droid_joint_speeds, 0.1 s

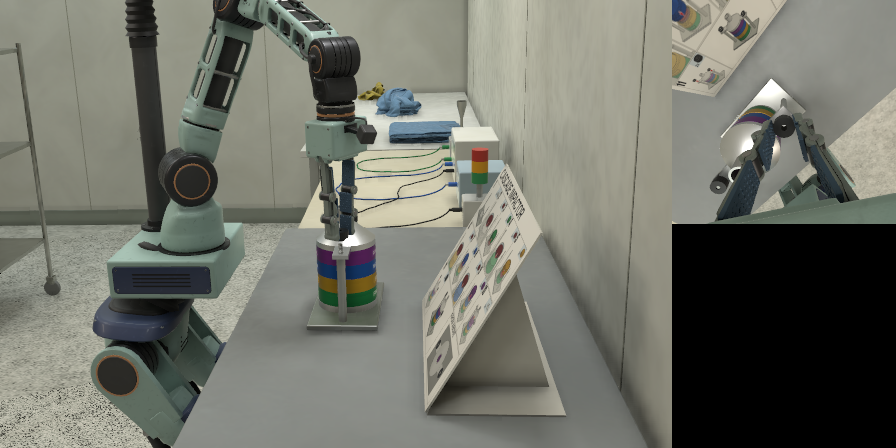R joints 155 -20 105 105 20 70 -23, 361 -251 1048, 0 0 -100, -54 -84 0, 29. Torso joints 304. Base. Camera 501 -1590 1442, -10 95 -28, 99 10 -4

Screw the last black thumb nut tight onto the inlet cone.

[0.03, -0.03, 0.03, 0.07, 0.04, -0.08, -0.04, 0.83, 0.000, 0.000, 0.000, 0.00]
